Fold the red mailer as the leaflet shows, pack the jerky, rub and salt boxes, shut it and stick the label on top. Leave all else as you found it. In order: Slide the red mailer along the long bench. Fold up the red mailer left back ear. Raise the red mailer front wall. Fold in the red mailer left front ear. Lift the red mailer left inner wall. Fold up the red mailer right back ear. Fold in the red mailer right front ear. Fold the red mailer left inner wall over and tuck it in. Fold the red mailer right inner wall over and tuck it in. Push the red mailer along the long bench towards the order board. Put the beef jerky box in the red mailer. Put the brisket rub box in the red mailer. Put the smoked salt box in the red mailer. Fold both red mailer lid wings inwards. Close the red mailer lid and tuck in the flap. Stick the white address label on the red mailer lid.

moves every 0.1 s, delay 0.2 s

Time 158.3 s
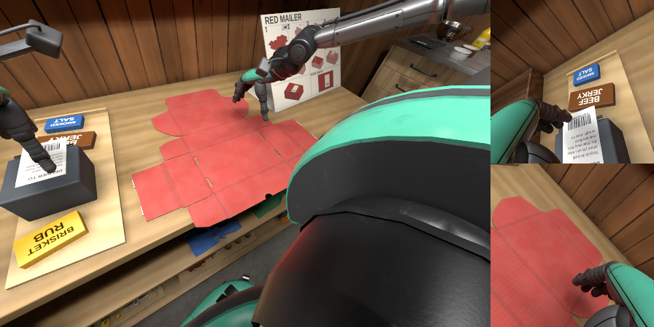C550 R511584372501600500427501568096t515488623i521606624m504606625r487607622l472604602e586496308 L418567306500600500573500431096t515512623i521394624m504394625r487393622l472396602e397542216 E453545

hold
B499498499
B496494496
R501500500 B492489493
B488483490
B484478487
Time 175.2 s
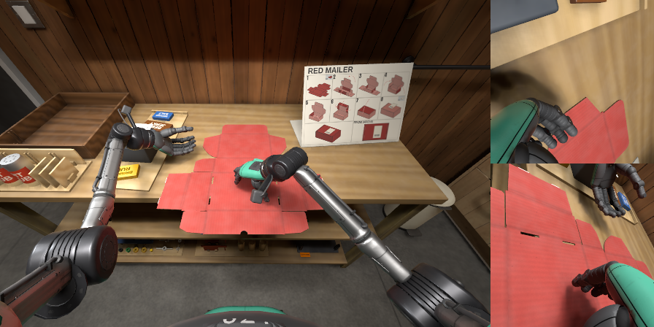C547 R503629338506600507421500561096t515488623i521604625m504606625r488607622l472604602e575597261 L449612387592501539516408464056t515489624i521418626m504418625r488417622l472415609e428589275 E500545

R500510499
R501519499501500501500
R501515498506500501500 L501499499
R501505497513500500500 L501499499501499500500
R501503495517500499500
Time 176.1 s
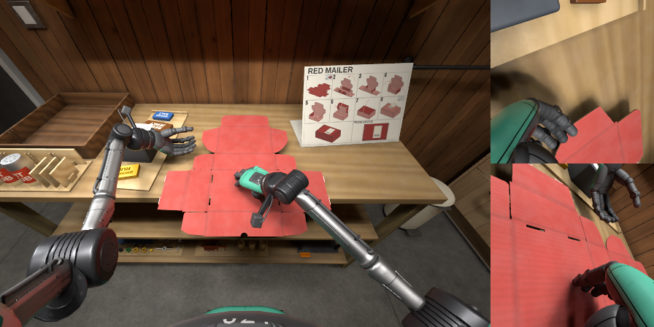C547 R503633338505595530421486559096t514487623i521604625m504607625r488607622l472604602e579600251 L450611387592501540517408464056t515489624i521418626m504418625r488417622l472415609e428589275 E500545

hold
R501504501501500500500t503502501i500504499m501499500
Ri500501499
hold
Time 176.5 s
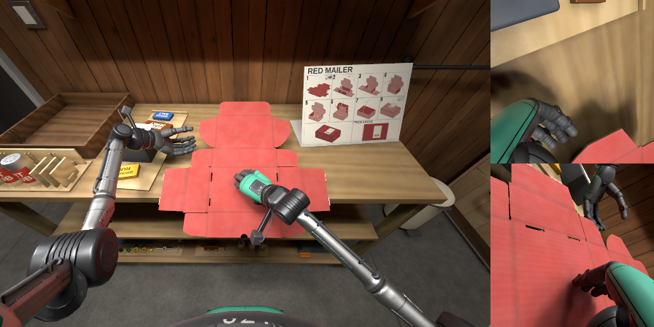C547 R503633337505589545421476556096t514486622i521605624m504607625r488607622l472604602e580602244 L450611387592501540517408464056t515489624i521418626m504418625r488417622l472415609e428589275 E500545

Rt503503501 L502500502
Ri500502499 L511502507498499499500e498496504
L520504513497498498500e500492509
Rt504503501i501504499m500498500 L522502515e503492510
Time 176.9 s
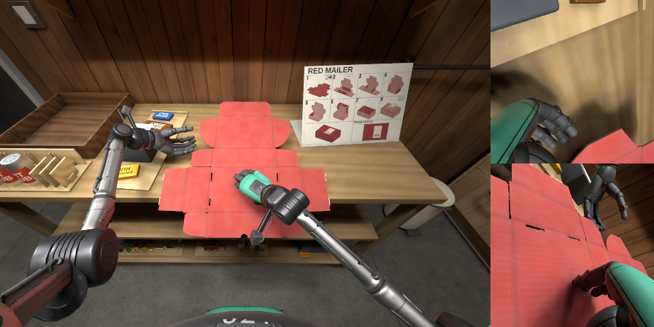C547 R503633337505589545421476556096t514487622i521603625m504607625r488607622l472604602e580602244 L450611387592501540517408464056t515489624i521418626m504418625r488417622l472415609e428589275 E500545

R501504502499500501500t504504501 L521497512e503494508
R501505503492500501500i501505498 L513492503503502502500e499499500
R501505504486500501500 L504488495507504503500
R500506505483500501500m500498501 L500491491511507504500
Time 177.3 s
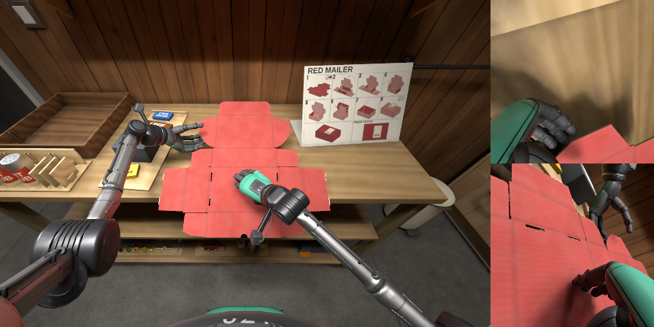C547 R503633337505589545421476556096t514486622i521605625m504607625r488607622l472604602e580602244 L459611392591500541515407466056t515489624i521418626m504418625r488417622l472415609e429586279 E500545

R500506505482500500500t504504502 L500495491514510505500i500501500
R500507504481500500500t504505502 L500497491515511506500
R500507504483498499500m500498502 L500496491515511506500i500502499
R501507505497488494500t503505501i500504498 L500495491513508505500m500502500
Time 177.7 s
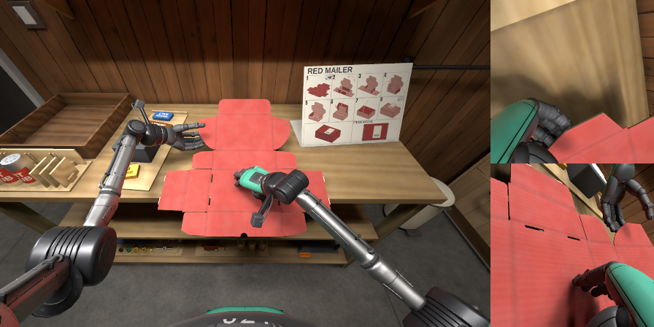C547 R503633338505597524421489560096t515487623i521605625m504607624r488607622l472604602e578600254 L460608389595501532517415451057t515489624i521416626m504416625r488417622l472415609e427588276 E500545

R502506507512477490500 L500494492509506503500i500503500
R503505508519472488500t498503500i500503499 L500494493507505502500
R504505509521471487500t496503500i500502499m502503501 L501495493507505502500i500504500m500503500
R504505509521470488500t495503500i500502499m502505500 L501495493507505502500i500504500
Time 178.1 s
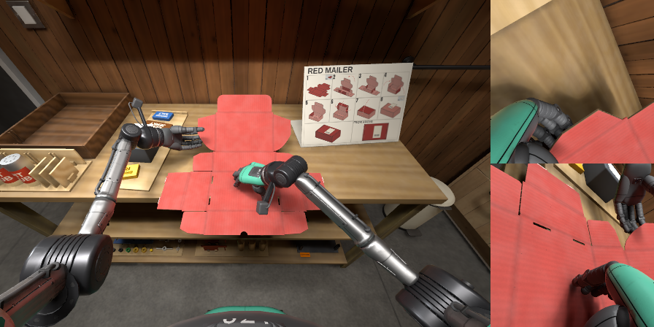C547 R503633340508597523411496546096t521489623i521604625m503602626r488607622l472604602e579596261 L460606384598503520516427433057t515489624i521416625m504417625r488417622l472415609e426590273 E500545

R504505509520472489500t496502500 L500493492508506502500
R504505506512483492500t498497500i503500500m500502499 L500490486511511505500m499502500
R502505502504494496500t499496500 L500487480513517509500i500504500
Ri504497502m499500499 L499487476515521511500
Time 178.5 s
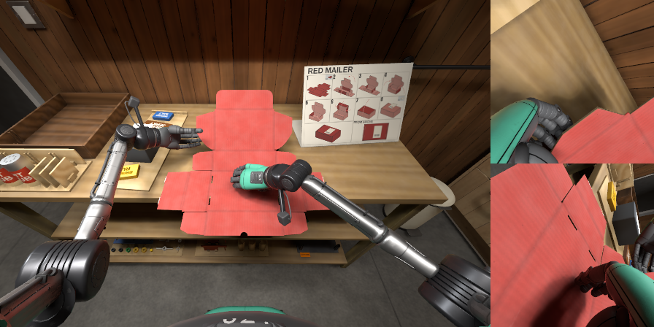C547 R504633345505583556400503505096t516492623i518608623m505606626r488607622l472604602e587591263 L460603380599505513513436424056t515489624i521417625m504418625r488417622l472415609e425591271 E500545

Ri504496502 L499487475515522510500
Ri505496502 L499489474515522510500
Ri505495502 L499491473516521510500
R501504500 L499495471516521510500i499502501m501501500
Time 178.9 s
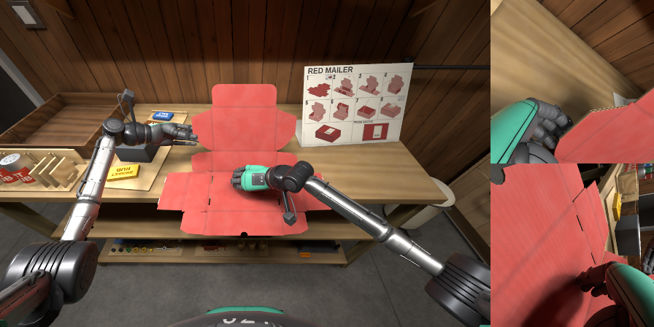C547 R505633346503580559400504499096t515488623i518609623m504607625r488607622l472604602e588590263 L460598370597519487497455411055t515489624i521419625m503418625r488417622l472415609e420590270 E500545

Ri506494502 L499498469515522510500
Ri506494502 L499501467515522510500i499501500
Ri506494502 L499504465515521511500i500501500
Ri505493502 L499509463515521511500
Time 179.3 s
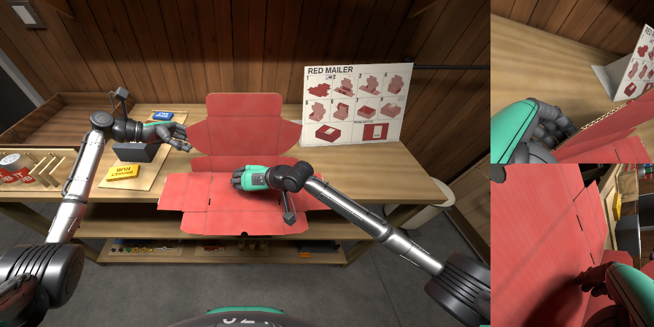C547 R505633346503581559400504500096t515488623i519608623m504607625r488607622l472604602e588590263 L459597356585540465473475407055t515489624i520419626m504418625r488417622l472415609e415589268 E500545

L499511467512519509500
Ri504492503 L499502496501503501500i501500499
Ri504490503 L500491528489486492500i501499499
Ri504488503 L502490541484478488500
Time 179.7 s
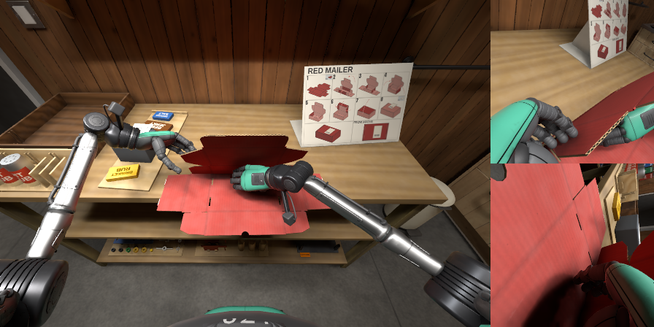C547 R504633346503580559400504500096t515488623i521607623m504607625r488607622l472604602e588590263 L457601340564561453449489415055t515489624i520419626m504417626r488417622l472415609e411591262 E500545

Ri503487503 L502495540482476488500
Ri503487504 L502499538482476488500i500499500
Ri503485504 L502502537482476488500
Ri503487503 L501507536482475489500
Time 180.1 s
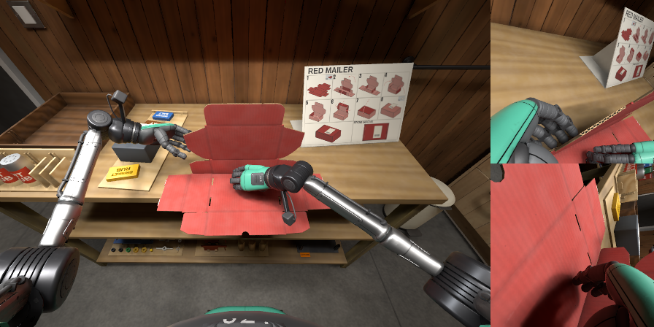C547 R504633346503581559400504500096t515488623i522605624m504607625r488607622l472604602e588590263 L458597354583542462470476408055t515489624i521418625m504418625r488417622l472415609e415589268 E500545

L497513534482475489500m500500499
L481522526484478489500
L468527517487482491500
Ri502490502 L475519508492489495500
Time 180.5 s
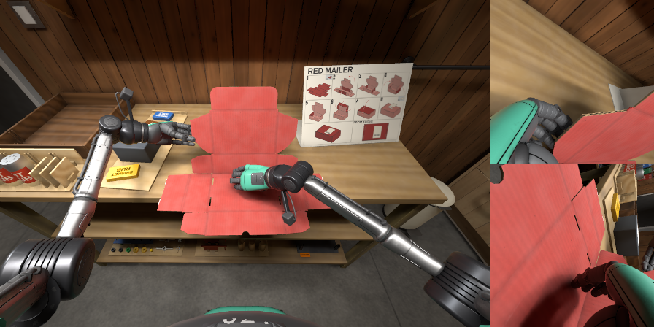C547 R504632346503580559400504499096t515488623i521601625m504607625r488607622l472604602e588590263 L459599370597519486496455411056t515489624i521418625m504418625r488417622l472415609e420589271 E500545

L491506503m500499500
hold
Ri502490502 L501500501
hold
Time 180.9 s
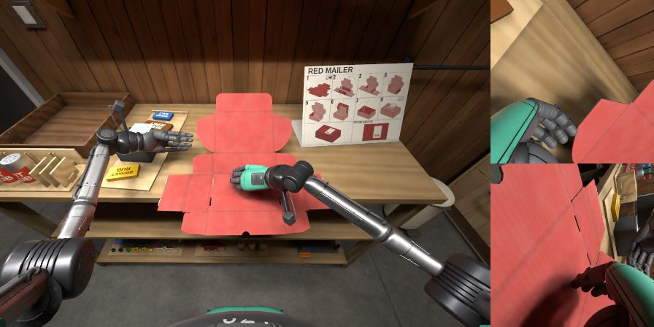C547 R504632346503581559400504499096t515488623i521601625m504607625r488607622l472604602e589590263 L450606375600510501506444417056t515489624i521418625m504418624r488417622l472415609e420589271 E500545

L499502501505501503500t500499500r500503500l500503500
L498504500516504508500t500491499i500504500m500502500
L498505499524506511500t500498500i500502500m500501501r500501500l500501500
L498506498527507513500t500494500i500504500m500502500r500501500l500501500
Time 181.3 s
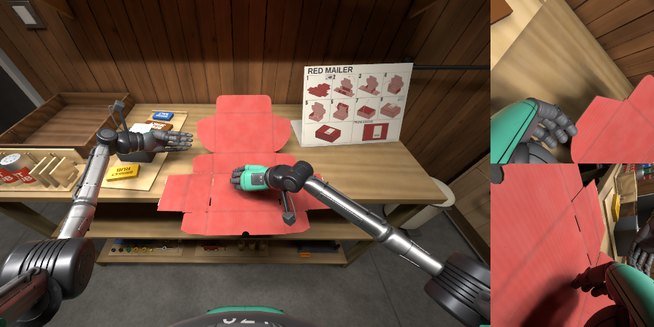C547 R504633346503581559400504499096t515488623i521601625m504607625r488607622l472604602e588590263 L450606375599511501507445417056t515489624i521418625m504418624r488417622l472415609e419589271 E500545

L498506498527507513500t500502501i500501501m500502501l500500499
L499506498527507513500m500502500l500501500
L499507498527506513500
L499507498527506513500t500501500
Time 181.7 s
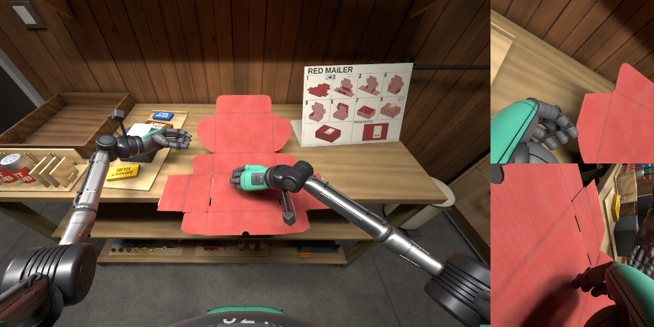C547 R504633346503581559400504499096t515488623i521601625m504607625r488607622l472604602e588590263 L448610374595530499504484401048t515483624i521421625m504419625r488420622l473419609e420591269 E500545

L500507498527507513500
L501507498527507513500i500500499l500499500
L501508498528507513500
L501508499528506514500
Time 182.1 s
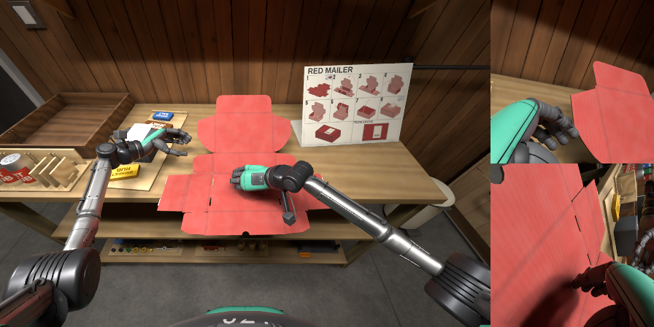C547 R504633346503581559400504499096t515488623i521601625m504607625r488607622l472604602e588590264 L447613373588547506493525403050t515485625i521421626m504421625r488420622l472419609e422593267 E500545

L502508499527506514500
L503509498527507513500
L504508499527507513500
L504509499527507513500
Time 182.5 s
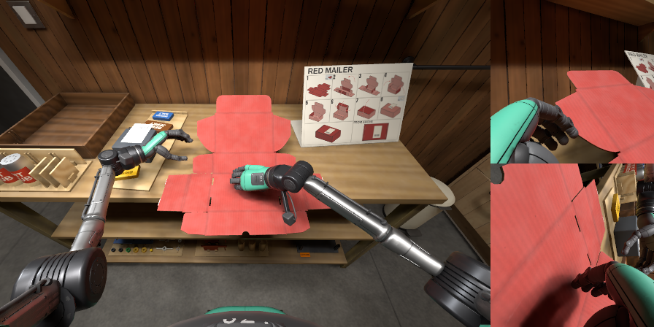C547 R504633346503581559400504499096t515488623i521601625m504607625r488607622l472604602e588590263 L448617373578559521476559423050t515486625i521421625m504421625r488420622l472418609e425594267 E500545

L505509499527506513500
L506510499527506514500
L506510499527507514500
L505510500527507514500
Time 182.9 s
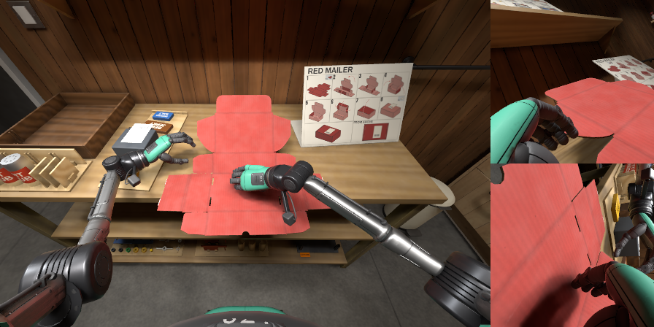C547 R504633346503581559400504499096t515488623i521601625m504607625r488607622l472604602e588590263 L449621373569561539456578455050t515486625i521421625m504421625r488420622l472418609e427593269 E500545

L507508501522505511500
L513503501511502505500
L518499501
L520498500
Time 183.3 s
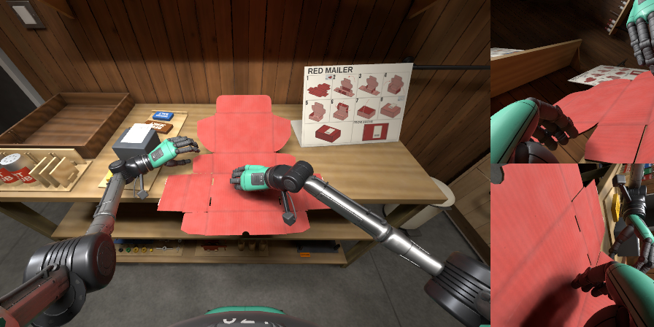C547 R504633346503581559400504499096t515488623i521601625m504607625r488607622l472604602e588590263 L451625373562555556439578491050t515486625i521421625m504421625r488420622l472418609e427591273 E500545

L516496496499500503500e504511485
L511491487499500508500e494517473
L511486481500501512500e489517467
L516483480501501516500
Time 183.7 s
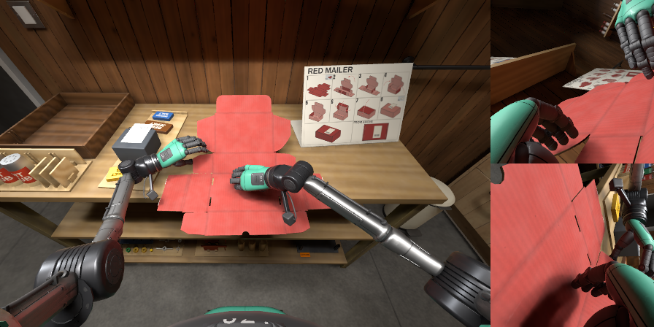C547 R504632346503581559400504499096t515488623i521601625m504607625r488607622l472604602e588590263 L459623373560556557436577492050t515486625i521421625m504421625r488420622l472418609e430594269 E500545

L520483484502501518500
L524485488502501519500t502499500
Ri503491502 L527489492500500519500
L530493496498499518500
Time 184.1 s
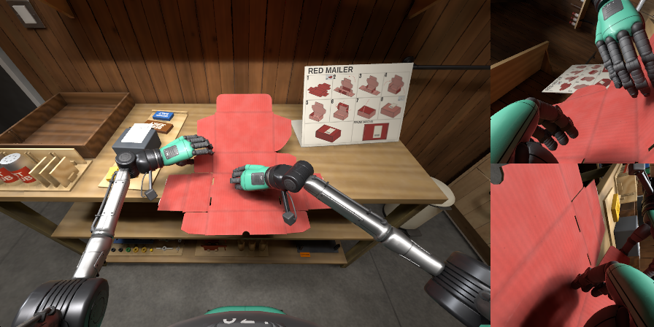C547 R504632346503581559400504499096t515488623i521599626m504607625r488607622l472604602e589590264 L464617365546568557420560494051t514487624i521421625m504421625r488420622l472418609e426600257 E500545

L531497500496497517500t501498499
Ri503492502 L531501504495494516500
L529506507495492515500t501497500
L527509509495491515500
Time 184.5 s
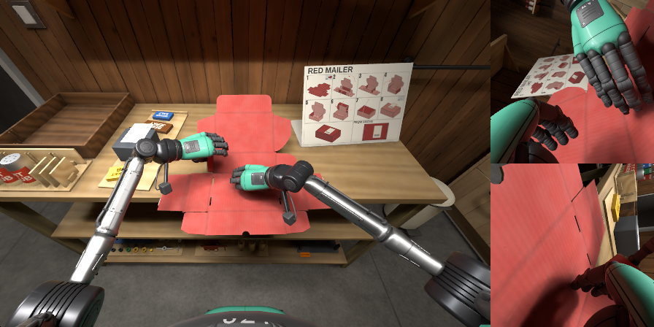C547 R504632346503580559400504499096t515488623i521599626m504607625r488607622l472604602e588590264 L476614362524579556407535490051t515487624i521421625m504421625r488420622l472418609e425600257 E500545

L525512511495492512500t500497500e514493519
L522515513497494508500t500497500e508491519
L515514511499497504500t500497500e504493514
Ri503493501 L507507506e502497506
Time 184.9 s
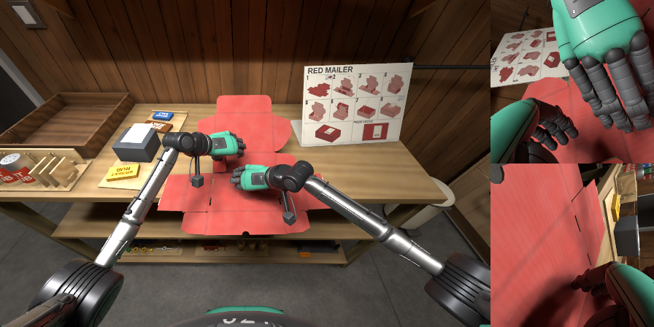C547 R504632346503580559400504499096t515488623i521599626m504607625r488607622l472604602e588590264 L487618366499586551404513477050t516486624i521421625m504421625r488420622l472418609e431597264 E500545

Le500499501
hold
hold
Ri503491502 Lt500500501
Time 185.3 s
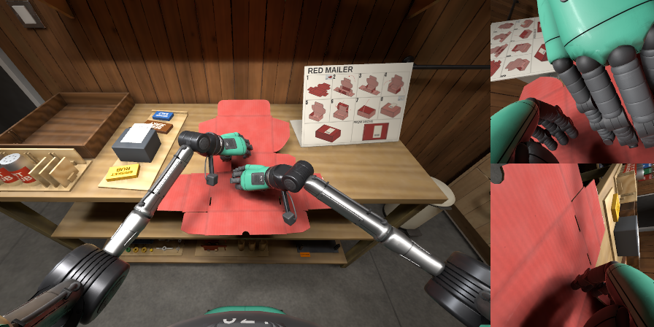C547 R504632346503581559400504499096t515488623i521599626m504607625r488607622l472604602e588590263 L491622369495587550404509474048t515484624i521421625m504421625r488420622l472418609e432595268 E500545

Lt500501500
L500502501
L500502502
Ri503492502
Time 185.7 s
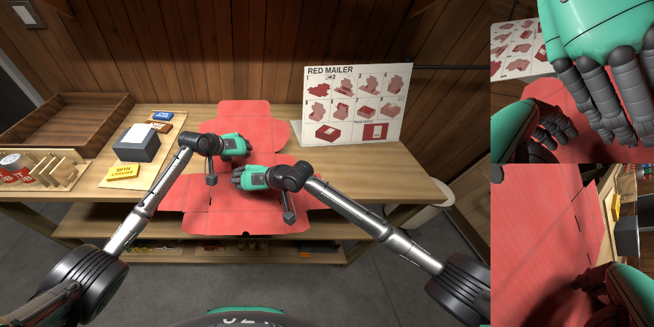C547 R504632346503580559400504499096t515488623i521599626m504607625r488607622l472604602e588590264 L491622369495587550404509474049t515484625i521421625m504421625r488420622l472418609e432595268 E500545

Lt500501500
hold
L498499500t499503500i500498500m500498500r500498500l500498500
L486491493501503496500t499510500i500492500m500492500r500492500l500493500
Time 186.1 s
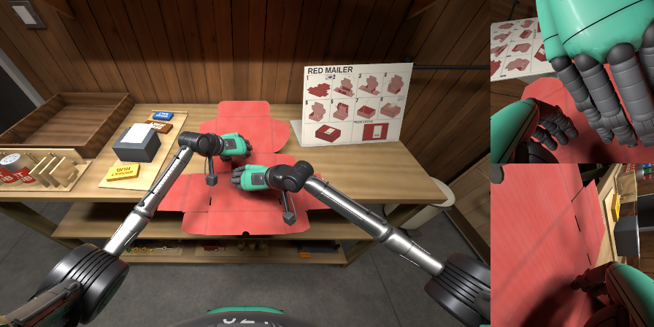C547 R504632346503580559400504499096t515488623i521599626m504607625r488607622l472604602e588590264 L491622369495587550404509474049t515485624i521421625m504421625r488420622l472418609e432595268 E500545

L472482485503506490500t500517499i500487500m500487500r500487500l500489498
L462481484505509485500t500523498i500483500m500484500r500484500l500487496
L456484487506511483500t501518499i500484500m500483500r500486500l501490496
L456481491505508487500i500489500m500485500r500488500l499488494
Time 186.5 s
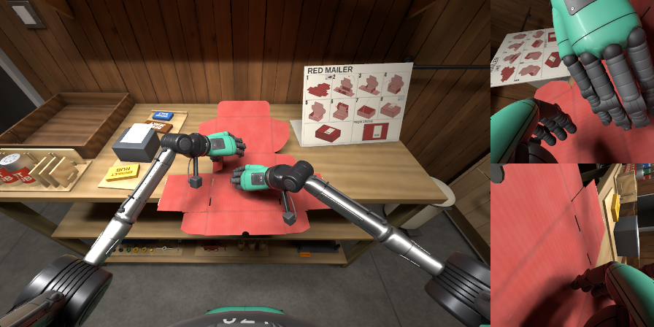C547 R504632346503581559400504499096t515488623i521599626m504607625r488607622l472604602e588590263 L483617364506585553404519480071t515497624i521411625m504411625r488410622l472409609e425596264 E500545

Ri504493501 L460478492502505493500t500504500m500491500r500492500e480496487
R503506502496501497500 L468486477501503494500i500496499r500494500l499494497
R503506503493501497500 L475498457502503492500
R503506503491500497500 L478504447502503491500
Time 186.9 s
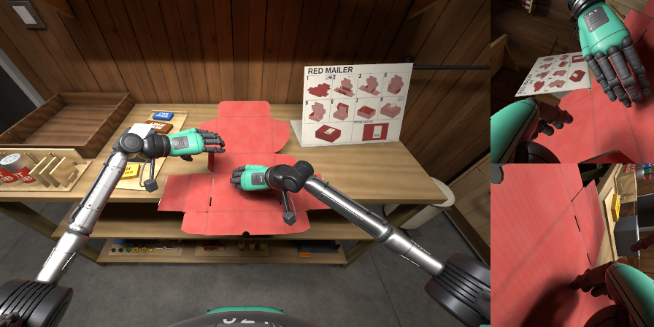C547 R504632346503581559400504499096t515488623i521599626m504607625r488607622l472604602e588590263 L466608359526579556407536492096t515512623i521397625m504394625r488396622l472399604e413596255 E500545

R502506503491500496500i503491502 L480505446501503491500
R502506502491500496500 L485511447499502490500
R503506502490501497500 L491519448497501489500
R503507502490501497500i503492502 L498525450494499489500
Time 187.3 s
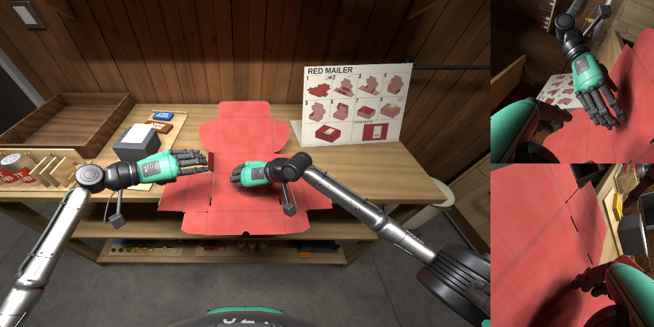C547 R504632347503586550400504499096t515488623i521599626m504607625r488607622l472604602e587589267 L458609339537573557412547497096t515512623i522394624m504394625r488393622l472396602e407598233 E500545

R503507502491500497500 L502529451492498489500
R503507502491500497500 L503531451491498489500
R502507502490500497500 L503531451491498489500
R502507502490500496500 L504531451491498489500
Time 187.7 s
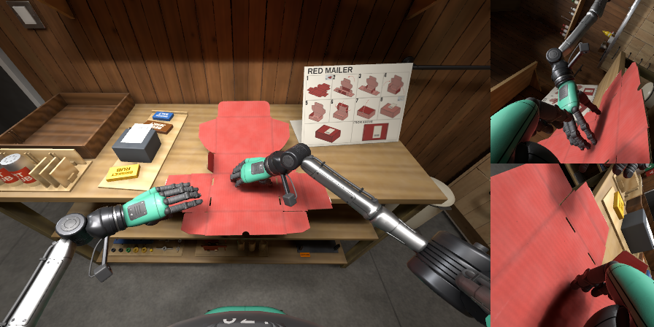C547 R504633347503593537400504499096t515488623i521600626m504607625r488607622l472604602e584588271 L456621314549570552422562491096t515512623i522394624m504394625r488393622l472396602e412597210 E500545

R502507502491500496500i502492501 L504532451491498489500
R502507502491500497500 L504532451491498489500
R502507501491500497500i502493501 L505532455492497488500
R502507501491500497500i502492502 L515537475492494485500e512500494
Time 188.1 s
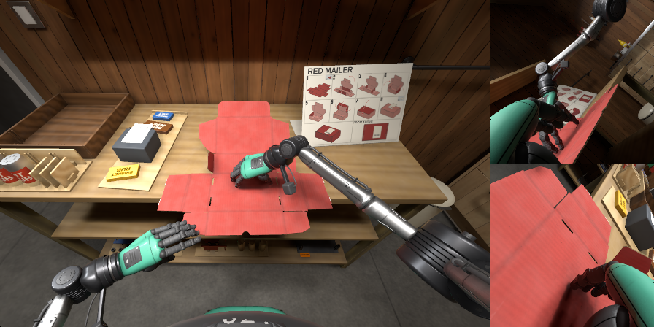C547 R504633348504597525400504499096t515488623i521599626m504607625r488607622l472604602e580586275 L458634292559567545434572480096t515512623i522394624m504394625r488393622l472396602e421594193 E500545

R502507502491500497500 L527543499491490483500e506510512
R502507502491499497500i502491502 L532545513491487482500e505517524
R502507501491499496500i501492502 L533543518492487482500e512520529
R502506500494500496500 L526527521494491489500e514517525
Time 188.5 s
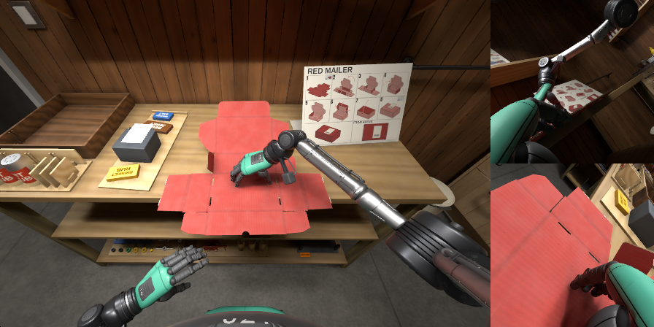C547 R504633348503599512400504498096t515488623i522599626m504607625r488607622l472604602e577584279 L467650284569556545456582464096t515512623i522394624m504394625r488393622l472396602e427594190 E500545

L519509524e510510518
Ri501493501m501500501 L515500525e506507516
Ri501494501 L513497524499500502500e503506513
L506484512497502507500
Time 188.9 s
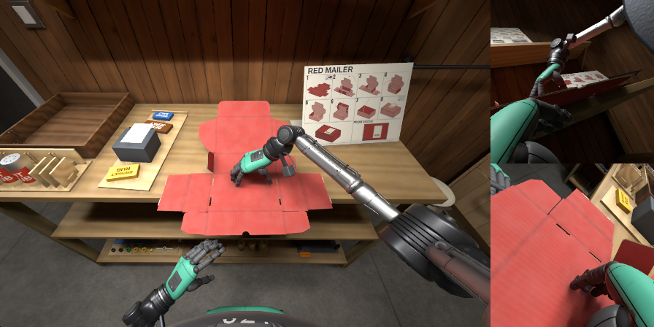C547 R504633348504600506400504498096t515488623i522599626m503607625r488607622l472604602e574583281 L478659294572549550473585455096t515512623i522394624m504394625r488393622l472396602e432601201 E500545

Ri500495501 L498470498494503514500
L493461493492503518500
L494458496492503518500
Rm501499501 L495461504493503516500
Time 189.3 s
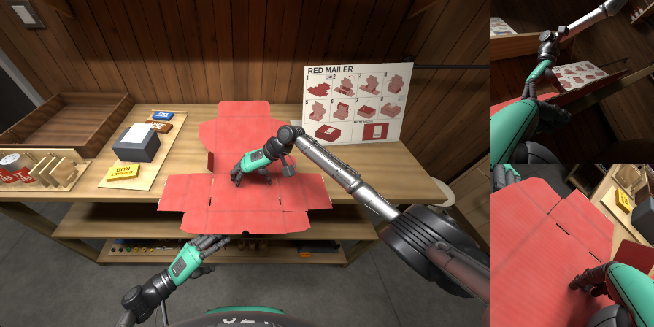C547 R504633348504600506400504498096t515488623i522598626m504607625r488607622l472604602e574583281 L479651297565563543459576450096t515512623i522394624m504395626r488393622l472396602e427599198 E500545

Rm501499500 L497466509493502514500r500497499
Ri500496501 L498469514494502513500r500496498e441472538
L499472517496502511500e463481534
Rm499500500 L499476520497501509500r500496498e489498521
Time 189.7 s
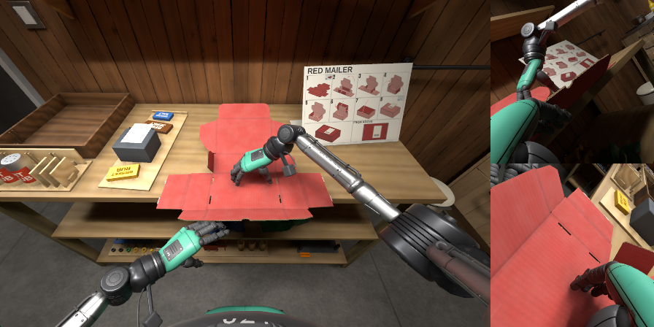C547 R504632348503600506400504498096t515488623i521598626m504607626r488607622l472604602e574583282 L477638298550580533442560444096t515512623i522394624m504394625r487396623l472396602e401586201 E500545

L499480525497500509500l499495497e508513513
Ri501496501 L498485533497499511500r500501500l498493496e518524519
Ri502496501m500499500 L497492540497498512500
L497502542497498512500r500501501
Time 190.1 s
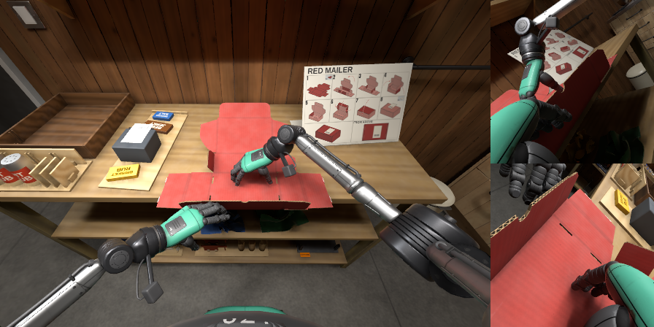C547 R505633349504600506400504498096t515488623i519599626m503607625r488607622l472604602e574583282 L476628306536589527432545442096t515512623i522394624m504394625r487391621l475400605e393584211 E500545

R501506500499499497500m501498500 L498507535497498511500l497495497
Ri502498500 L498506520l499499499
Lr497498500
Rm501498501 Lr496496499
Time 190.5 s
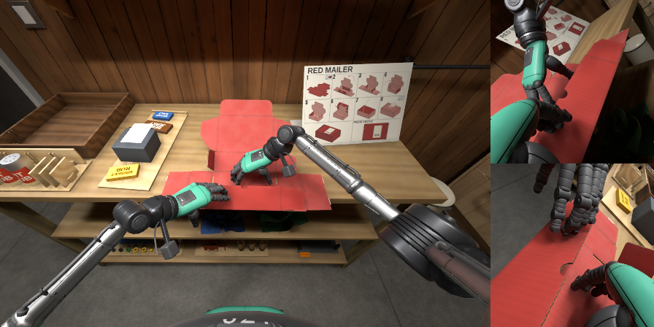C547 R505633348504600506400504498096t515488623i520598626m503607625r488607622l472604602e574583281 L474628321520595524427531439096t515512623i522394624m504394625r491396622l472395602e401593224 E500545

Ri503497501 L499504502l500499499
Ri503496501 L498503496499500498500r495496499
L495501479500503492500
Rm501498501 L494502465501504486500r494497499
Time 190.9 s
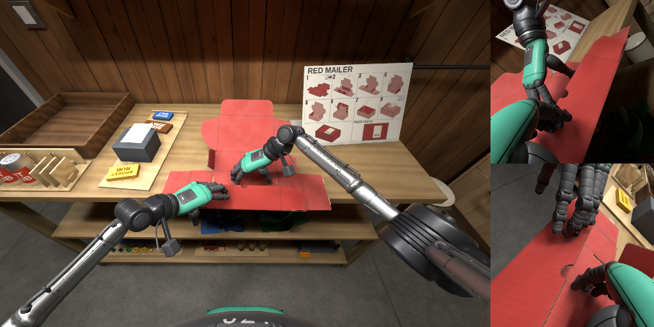C547 R505633349504600506400504498096t515488623i520598626m504607625r488607622l472604602e574583282 L474628321521595525427532440096t515512623i522394624m504394625r491395622l473398604e401594225 E500545

Ri502496501 L495510460503503484500r496500500e478472468
Ri502495501m501498501 L495519464503502485500e496485465
Rm501498501 L494526473503500486500r501501501e523506458
R502507498i501495501 L493529479503498486500r503502501e545520455
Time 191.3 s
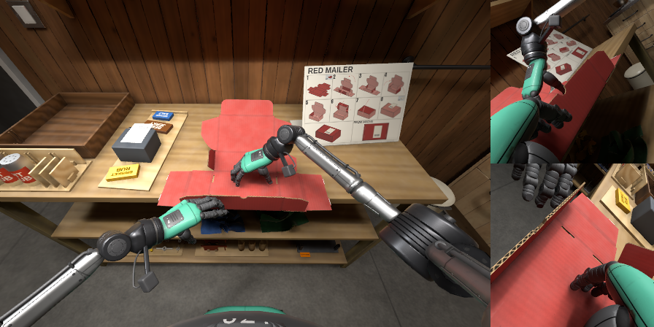C547 R505633348504600506400504498096t515488623i521598626m504606625r488607622l472604602e574583282 L474630306540587527431548446096t515512623i522394624m504394625r484391621l473399604e392584215 E500545

L484519485495496489500
L471505493485496492500r502502500
L464498500478495494500r501501500
L462496503477493494500
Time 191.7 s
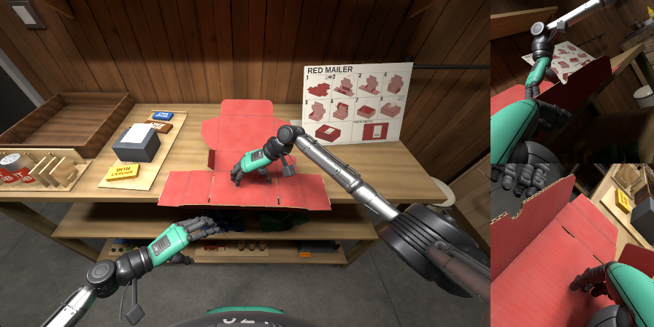C547 R504633348504600506400504498096t515488623i521598626m504607625r488607622l472604602e573583282 L468637298555579527444559442096t515512623i522394624m504394625r487392622l473399604e403588199 E500545

Ri500495502 L463493505478492494500
Ri500495501 L465491507479491494500e474477512
Ri500496501 L478491515486493497500e479484518
Ri500498500 L493491524e486494524
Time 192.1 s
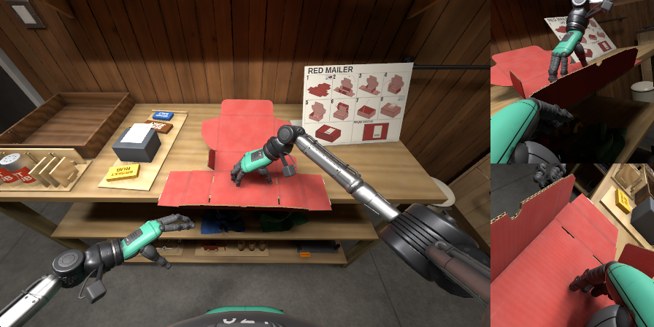C547 R505633348504600506400504498096t515488623i521597627m504606625r488607622l472604602e574583281 L452635298561579506456540420096t515512623i522394624m504394625r487393622l473399604e393579202 E500545

Ri500503499 L499489529498501503500e487495529
Ri500505498 L499487529498502505500e486492533
Ri500508498m502499501 L502487529498503507500e486489535
Ri500509497 L506487529498503508500e489490537
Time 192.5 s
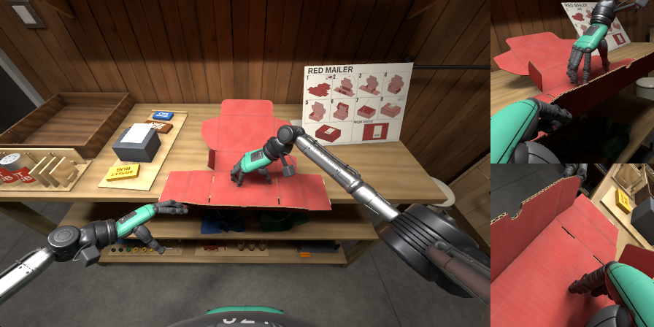C547 R504633348504600506400504498096t515488623i521594627m504606625r488607622l472604602e574583281 L448631308560580500458531415096t515512623i522394624m504394626r487393622l473399604e385575212 E500545

Ri500510497 L511487527498503508500e493492536
Ri500510496 L516488524498503508500m499498499
Ri500510496 L522489518498504509500m500499500
Ri500508497 L527490511499504509500
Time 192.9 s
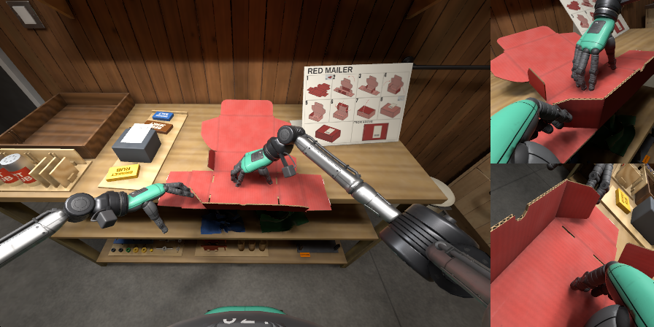C547 R505633348504600506400504498096t515488623i521600626m504607625r488607622l472604602e574583281 L452626319550586494450523416096t515512623i521395625m504394625r487393622l473399604e380571228 E500545

Ri500504499 L530493502500504508500i500498499
Ri500502499 L530496494501504508500
L527500487502504508500i500498499
Ri500499500 L524503482502504508500
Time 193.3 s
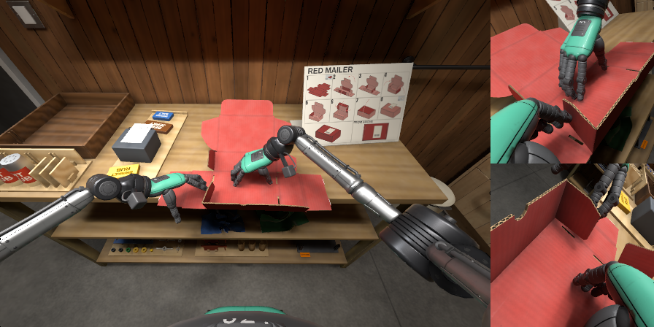C547 R505633348504600506400504498096t515488623i521606624m504607625r488607622l472604602e574583281 L463623322537592489443514419096t515512623i521396625m504393625r487393622l473399604e382573239 E500545

L515502486501502506500i501495498
L506501495i501494498
Rm502497502 Li501494498
Li501494498
